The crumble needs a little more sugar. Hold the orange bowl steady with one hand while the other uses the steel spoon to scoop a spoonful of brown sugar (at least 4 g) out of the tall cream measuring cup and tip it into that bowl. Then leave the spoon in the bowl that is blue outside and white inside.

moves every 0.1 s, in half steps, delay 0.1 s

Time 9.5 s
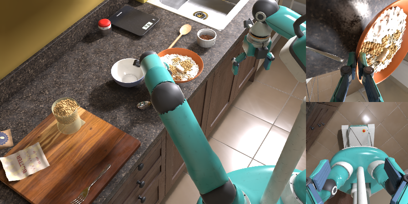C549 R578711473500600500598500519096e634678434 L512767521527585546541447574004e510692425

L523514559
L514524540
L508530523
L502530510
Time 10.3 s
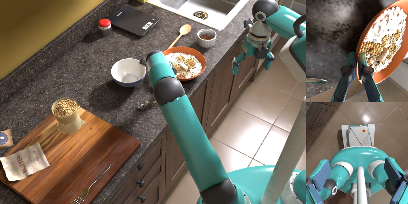C549 R578711473500600500598500519096e634678434 L516779533527584547541446573004e511701439

hold
L502498498
hold
hold
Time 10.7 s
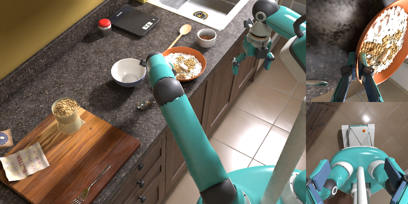C549 R578711473500600500598500519096e634678434 L516780533527584547541445573004e511702440

hold
hold
L500498500500500502528
hold
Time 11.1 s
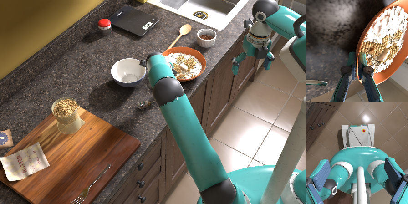C549 R578711473500600500598500519096e634678434 L516780533527584547541446573004e511702440

hold
hold
hold
hold
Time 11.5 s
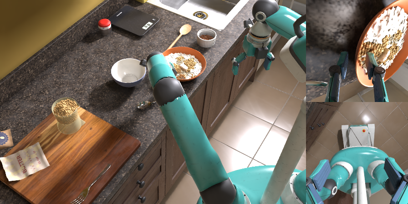C549 R578711473500600500598500519096e634678434 L516780533526584547541446573034e511702440

hold
L500496498
L499492496
L499488494
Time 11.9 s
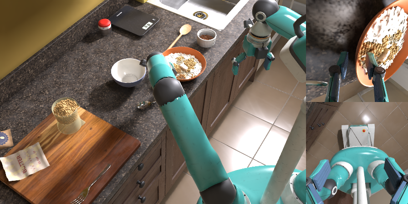C549 R578711473500600500598500519096e634678434 L516779532526584547541446573034e511701439

L496480489
L491472483
L486464480500498500500
L484458481497494505500
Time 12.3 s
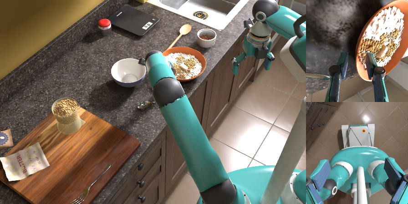C549 R578711473500600500598500519096e634678434 L514774530526584548541446573034e510698436

L483460483494490509500
L481464487490484512500
L480470490489478516500
L478476494488474521500
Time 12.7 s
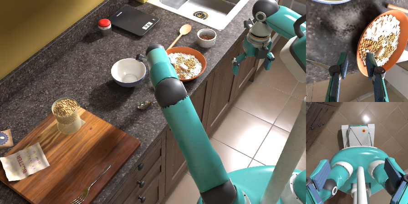C549 R578711473500600500598500519096e634678434 L510767527513589544536454581034e513694432

L480478494486472521500
L480478492484470523500
L482480489484470523500
L483482485486472523500
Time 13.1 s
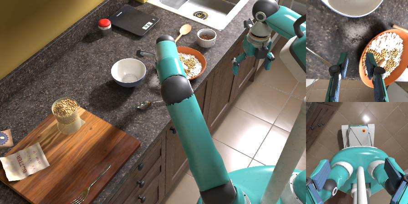C549 R578711473500600500598500519096e634678434 L506763525490593535524468592034e517694434

L484484481486472523500
L486484478486472523500
L489484476484470523500
L493486473484470521500
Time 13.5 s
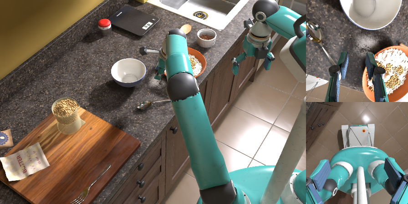C549 R578711473500600500598500519096e634678434 L503760521468593520508481598034e522694438

L494488471486472521500
L498488468486472523500
L502490465484472523500
L505492464484470523500
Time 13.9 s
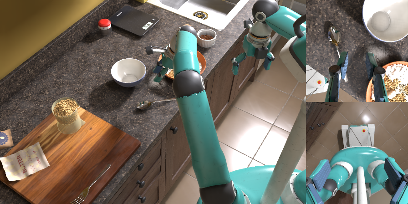C549 R578711473500600500598500519096e634678434 L502758515453588505492490599034e525695441

L508498466486472521500
L506508468487476519500
L507524472489480516500
L506546478490484512500
